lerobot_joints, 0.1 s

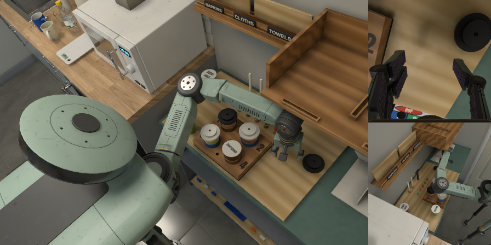R joints -31 105 82 111 79 92 76, 650 -198 112, 10 3 -99, 38 -92 1, 70. Torso joints 600. Base. Camera 153 -484 1128, 27 55 -79, 72 -66 -21
{"j1.pos": -30.7, "j2.pos": 105.4, "j3.pos": 82.4, "j4.pos": 111.4, "j5.pos": 78.9, "j6.pos": 92.1, "j7.pos": 75.7, "grip.pos": 58, "t1.pos": 599.5, "forward.pos": 0.0, "left.pos": 0.0, "turn_left.pos": 0.0}

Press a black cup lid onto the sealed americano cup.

{"j1.pos": -22.8, "j2.pos": 103.1, "j3.pos": 86.2, "j4.pos": 99.1, "j5.pos": 79.4, "j6.pos": 91.3, "j7.pos": 81.9, "grip.pos": 58, "t1.pos": 599.6, "forward.pos": 0.0, "left.pos": 0.0, "turn_left.pos": 0.0}
